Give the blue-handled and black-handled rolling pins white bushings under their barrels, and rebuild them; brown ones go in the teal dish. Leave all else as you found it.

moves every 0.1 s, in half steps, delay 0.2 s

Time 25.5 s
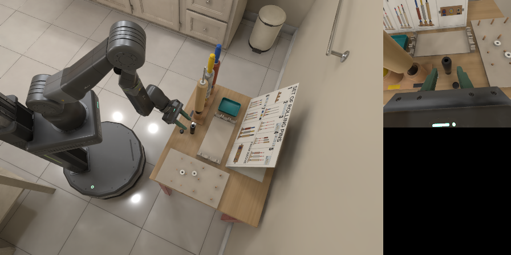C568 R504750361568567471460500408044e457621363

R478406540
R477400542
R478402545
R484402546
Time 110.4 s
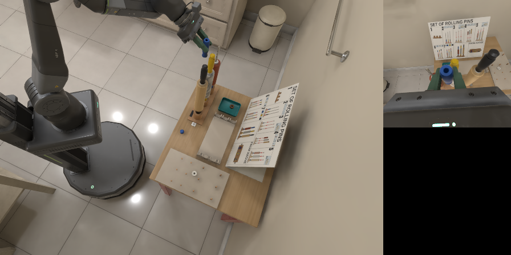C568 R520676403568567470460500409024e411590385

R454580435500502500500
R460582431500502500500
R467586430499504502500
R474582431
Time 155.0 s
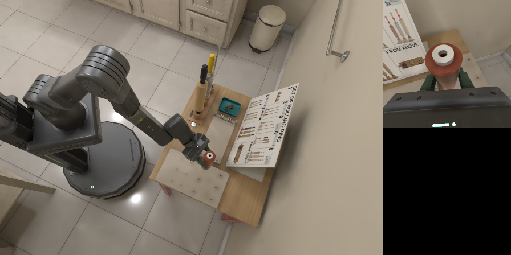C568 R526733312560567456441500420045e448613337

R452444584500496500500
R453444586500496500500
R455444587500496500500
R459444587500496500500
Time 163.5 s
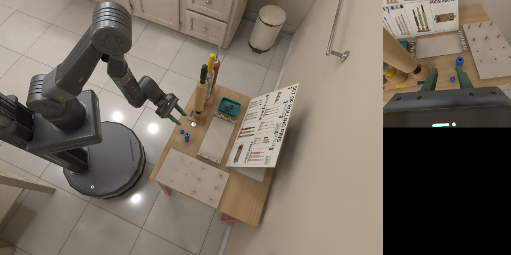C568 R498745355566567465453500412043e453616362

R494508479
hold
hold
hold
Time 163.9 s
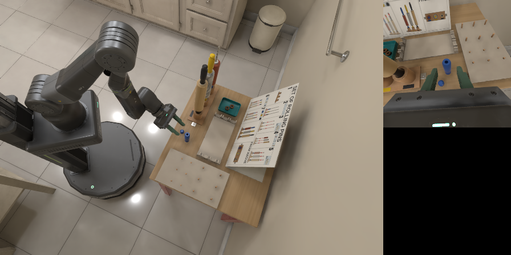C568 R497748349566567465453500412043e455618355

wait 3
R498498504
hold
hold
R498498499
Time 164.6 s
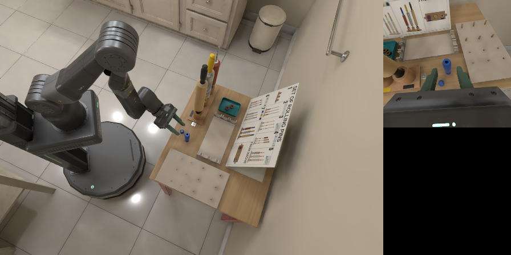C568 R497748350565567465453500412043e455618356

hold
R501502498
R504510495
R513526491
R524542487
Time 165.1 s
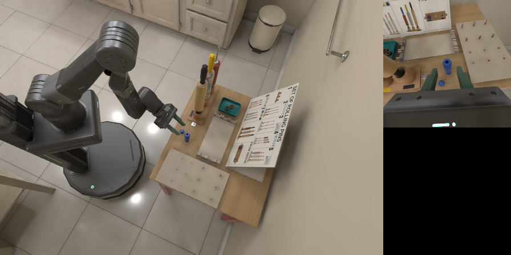C568 R498749349565567465453500412043e456619355

R530550484
R533546483
R528534485
R519520489
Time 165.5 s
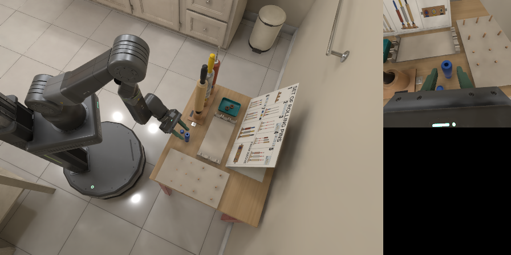C568 R504759346565567465453500412043e463629352

R510510494
hold
hold
R497498501500502500460
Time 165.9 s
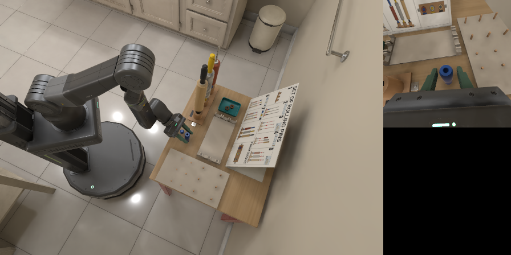C568 R507762344565567465453500412043e465632350

R498498499500502500460
R500498500500500500460
hold
R497498501500500500473
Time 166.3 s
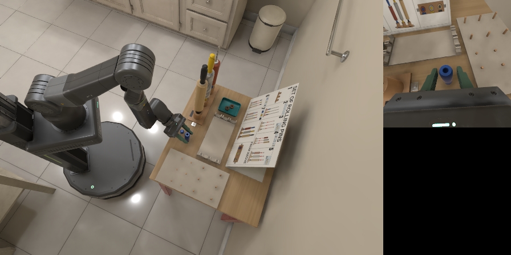C568 R507762344565567465452500412027e465632350

hold
hold
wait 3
R499482502
R499464502
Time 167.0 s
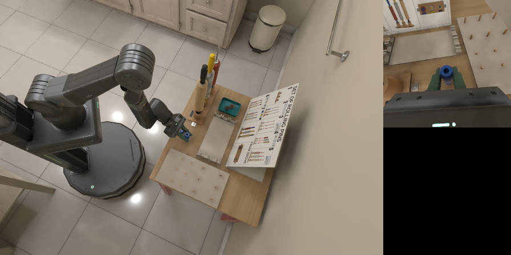C568 R507762344565567465452500412024e465632350

R496444507
R494430517
R490420539501498498500
R488418561
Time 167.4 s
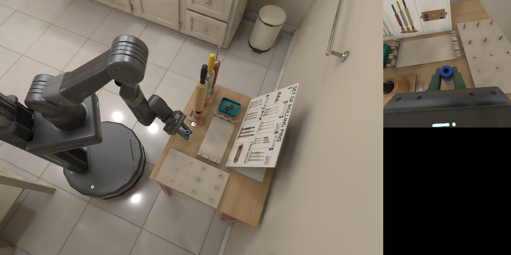C568 R507751346565567465452500412024e458622353

R486418573498498499500
R489418577
R493418579500498500500
R495420578500496500500
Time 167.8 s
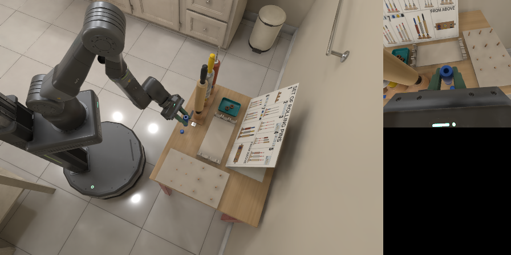C568 R505734360566567466454500411024e445607366

R500420578
R506420579
R510420579500498500500
R514418576
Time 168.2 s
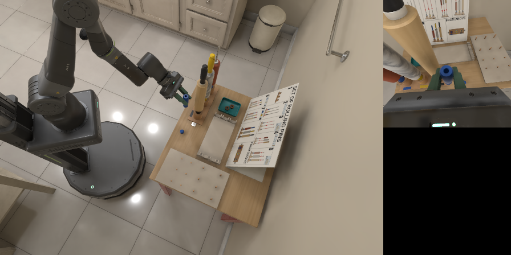C568 R505716377566567467456500410024e429597378

R520418572501498498500
R527418571
R534420566500498500500
R540420564
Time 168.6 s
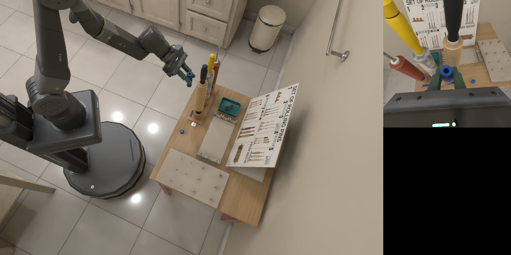C568 R510699394567567469457501410024e417592384

R546420560500498500500
R552420557
R558420551499498497500
R560420545499496497500
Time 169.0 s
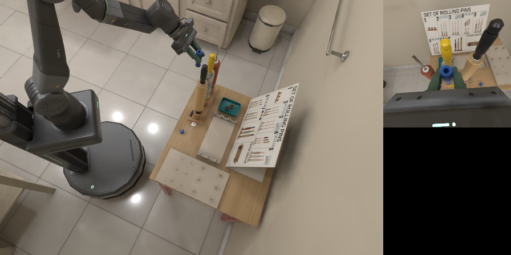C568 R521682407567567469458500409024e415592388

R563422540
R560428532500498500500
R548444521
R529462510
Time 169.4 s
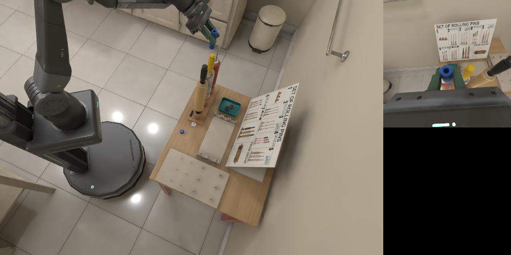C568 R534666416568567471460500408024e419596392

R513480502
hold
R499498497
hold
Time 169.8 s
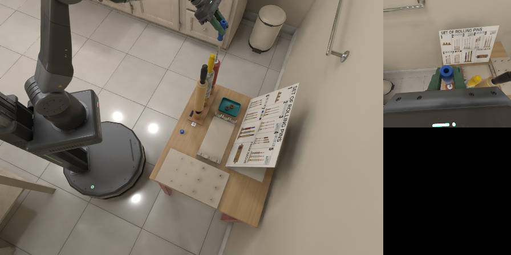C568 R539661418568567471460500408024e421597393

hold
hold
hold
R497500496
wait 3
R499514497
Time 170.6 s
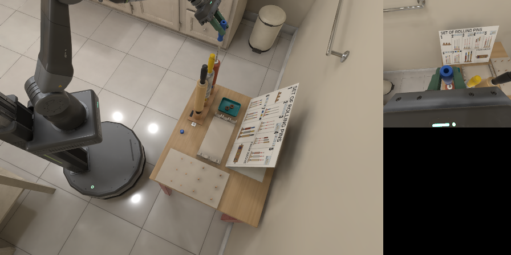C568 R539661417568567471460500408024e421597393

R499530497
R501540498
R501542498
R499542497
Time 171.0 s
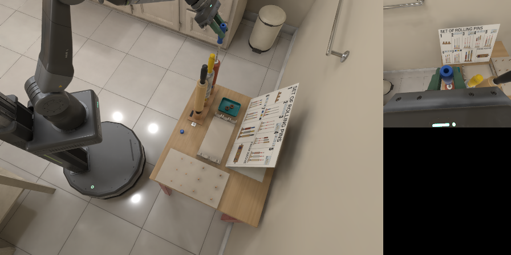C568 R539667417568567471460500408024e423598394

R497542496
R496560498
R498580499
R499584497
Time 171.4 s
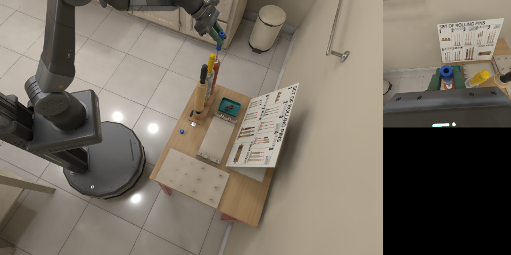C568 R539678417568567471460500408024e426601395

R499570497
R498548499
R498526499
R496512498
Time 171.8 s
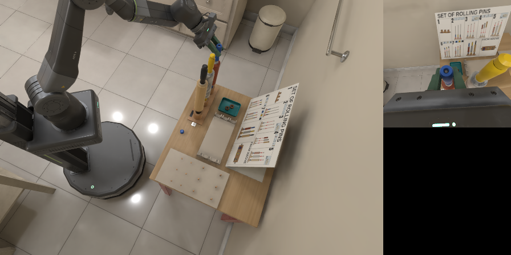C568 R539693417568567470460500408024e431606398

R497502496
hold
hold
R498498499500500500520
hold
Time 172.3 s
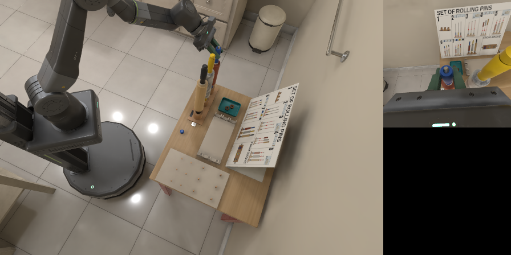C568 R539695417568567471460500408024e432606398

hold
hold
R496496498
R488488501
R477478506
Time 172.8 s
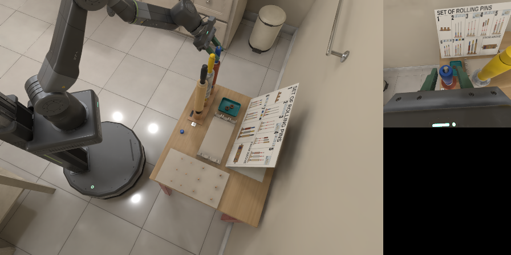C568 R539695417568567471460500408044e432606398

R462462515
R451452518
R454464511
R467486499500500500494
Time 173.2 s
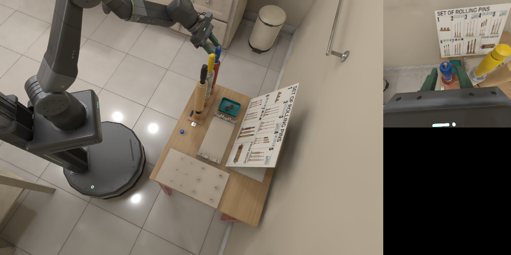C568 R533689420568567471460500408044e425601398

R470518479
R464544460
R458564446502502501500
R456572440
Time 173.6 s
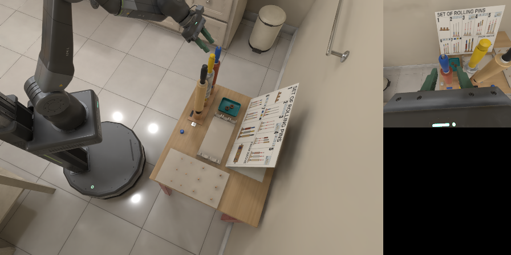C568 R525689418568567470460500408044e422598396

R457576439500502500500
R458578437
R458578437500502500500
R458578437
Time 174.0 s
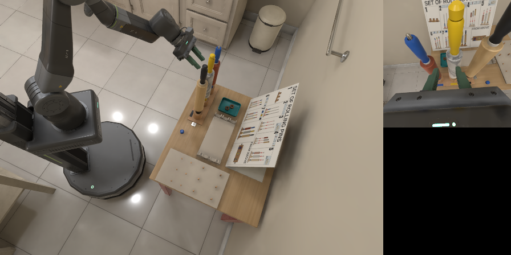C568 R516705406568567470459500409038e425599392

R462578437502502501500
R465578436502504501500
R466580434
R467580435500504500500
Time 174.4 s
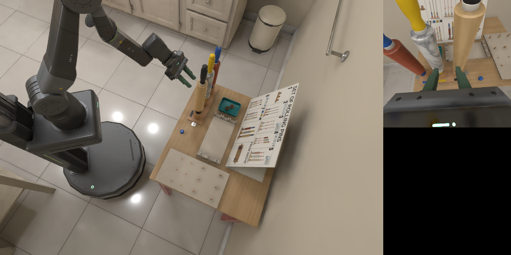C568 R508722392568567469458500409038e434603388

R467578435500504500500
R466576434500504500500
R462574432500504500500
R461576434500504500500
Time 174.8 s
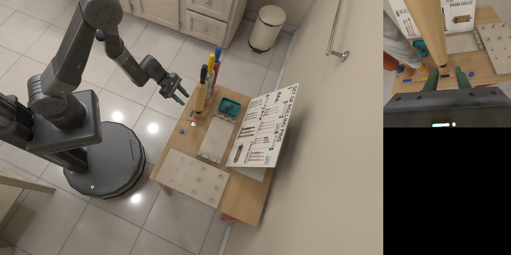C568 R501739379567567467455500411038e448614382

R465576440
R469572445500502500500
R478554458
R488534474
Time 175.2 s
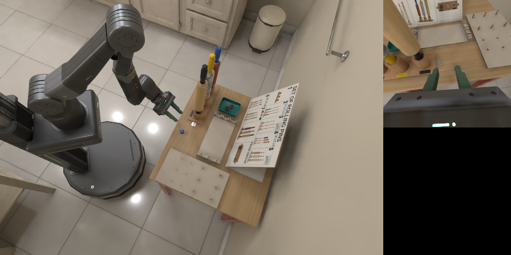C568 R493756365566567465453500412038e462629372

R495514488
R497504496
hold
hold
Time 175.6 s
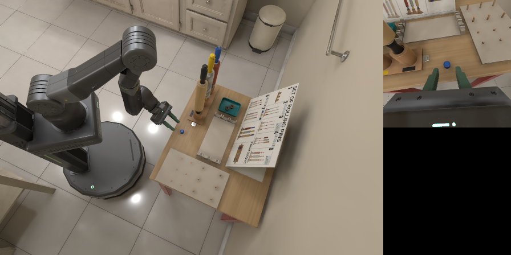C568 R491762360566567465453501412038e466634368

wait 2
R499498502
hold
R499498502
hold
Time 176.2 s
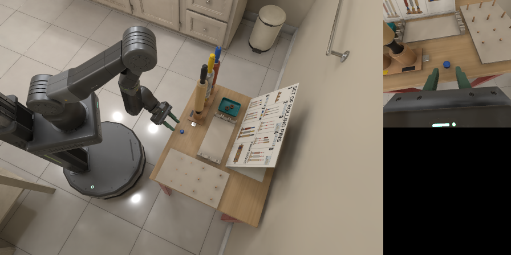C568 R491763360566567465453500412038e466634369

hold
hold
R507506495
R519518489
R531532482
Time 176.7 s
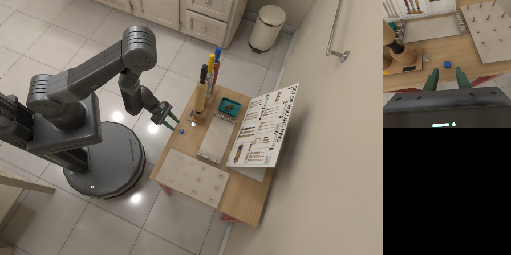C568 R491763360566567465453500412038e466634368

R539538479
R531532482
R519520489
R507508495
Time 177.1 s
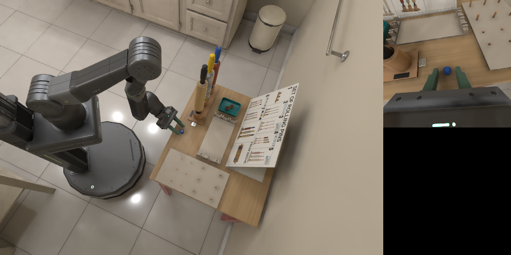C568 R499770356566567465453500412038e470641363

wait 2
R497498501500500500462
hold
R500500500
hold
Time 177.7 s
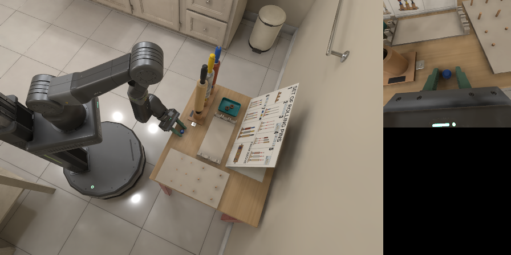C568 R500772356566567465453500412038e471642362

hold
hold
R497498501
hold
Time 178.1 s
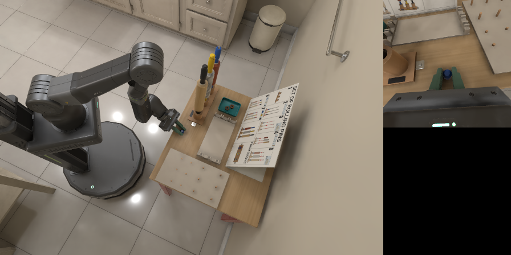C568 R500772356566567465453500412020e471643362

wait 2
R498482499
R499462502
R501436507
R503418517
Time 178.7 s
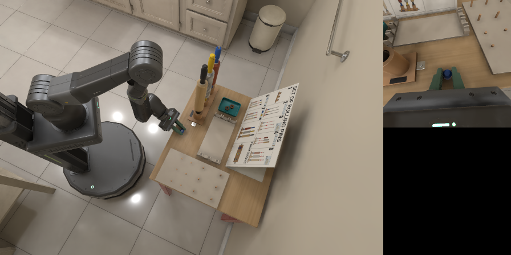C568 R500768356566567465453500412020e469639362

R505408536500498500500
R509406554
R513408564500498500500
R514412567500498500500
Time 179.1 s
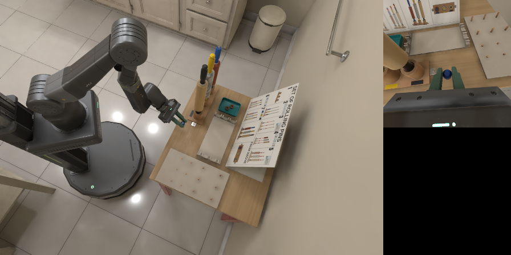C568 R502749363566567466454500411020e456620369

R516414568500498500500
R517414569498496499500
R520414568
R523414567501498498500
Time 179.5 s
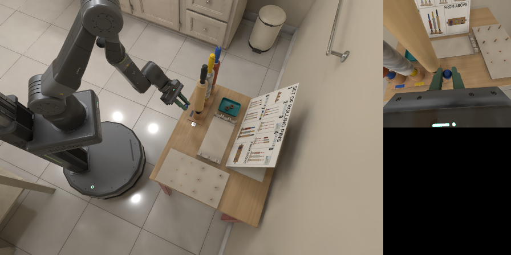C568 R506731377566567467455500410020e441606380

R526412566501498498500
R525412563
R527412562500498500500
R531412560500498500500
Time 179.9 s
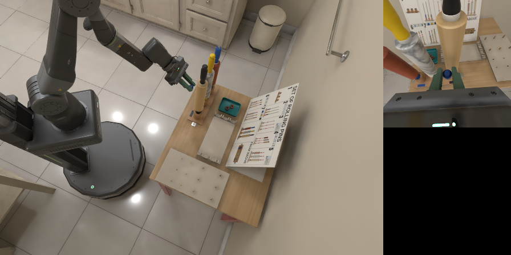C568 R511712392567567468457500410020e427598387

R534414557500498500500
R537414556498498499500
R542416554498498499500
R550420552500498500500
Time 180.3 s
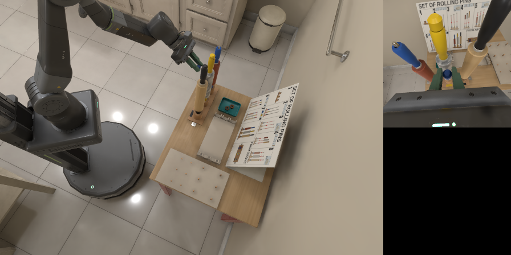C568 R519694405567567469458500409020e420595390

R561430548501498498500
R567446544501498498500
R558468531
R539488517500498500500
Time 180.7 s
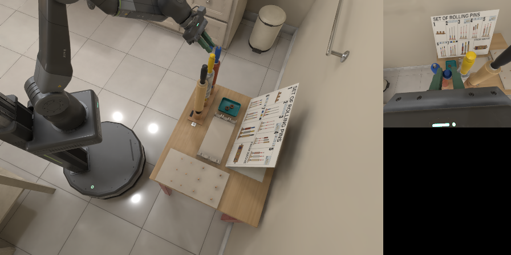C568 R532679416568567470460500408020e422598394

R518496504
hold
hold
hold
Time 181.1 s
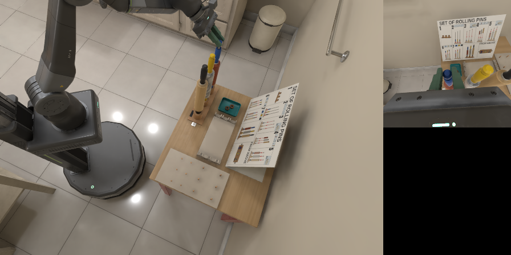C568 R538678418568567471461500408020e425600396

hold
hold
hold
R497498496
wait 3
R501508498
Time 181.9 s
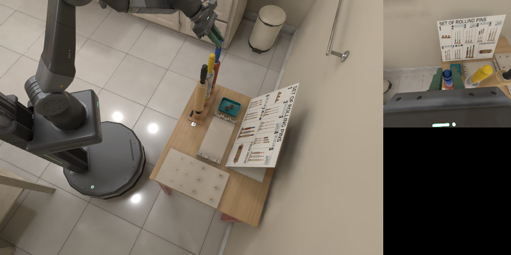C568 R538678418568567471461500408020e425600395

R501518498
R501524498
R499522497
R498520499
R498516499
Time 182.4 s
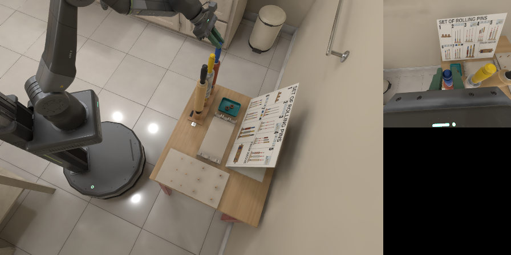C568 R538682418568567471460500408020e427602396

R496516498
R499514497
R499508497
R500502496
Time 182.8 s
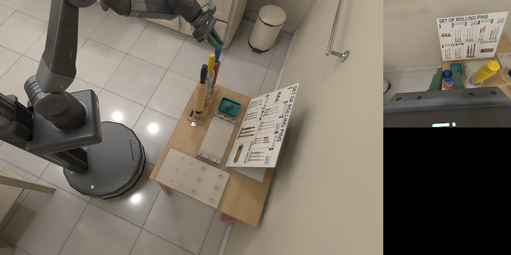C568 R538683418569566471461501408020e427602397

R499496497
R499492497
R498490499
hold
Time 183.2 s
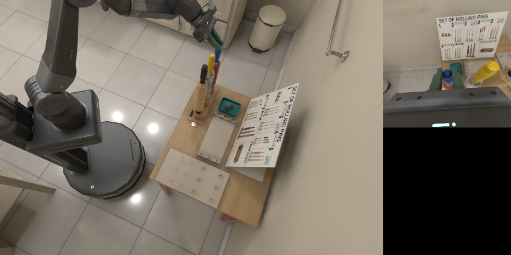C568 R538683418568567471461500408020e427602396

hold
hold
hold
R499500497
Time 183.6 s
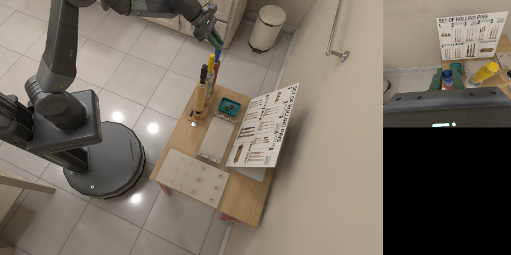C568 R538682418568567471461500408020e427602396

R499504497500500500518
hold
R496500498
hold
hold
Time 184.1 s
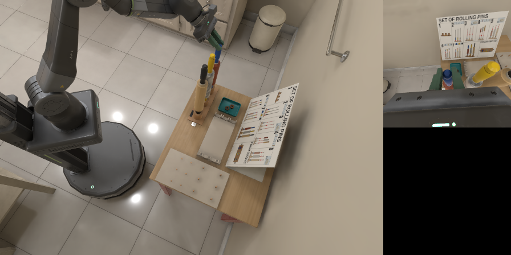C568 R538683418568567471461500408021e427602396

hold
R496496498
R487486503
R473474509
R448460519
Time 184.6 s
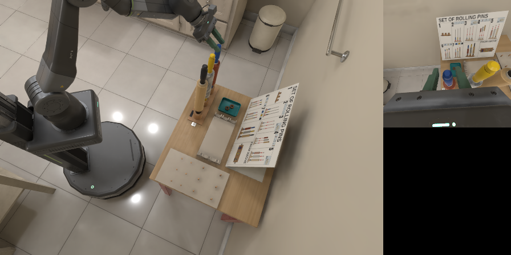C568 R538683418568567471460500408038e426601396

R427450526501500498540
R413452533501500498540
R412466535500500500540
R430480528499500502540
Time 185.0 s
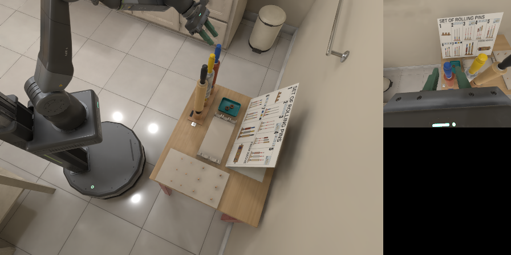C568 R526674423569567471461501408038e415595395

R454490516499500502540
R478496505500500500540
hold
R499498497
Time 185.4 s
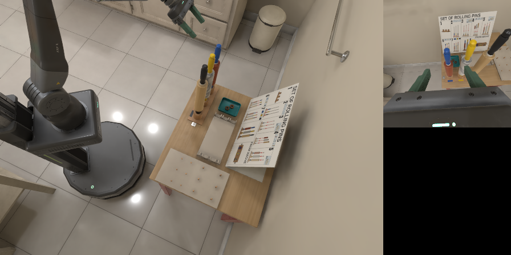C568 R513670429569567471461500408078e408592395

hold
hold
hold
hold
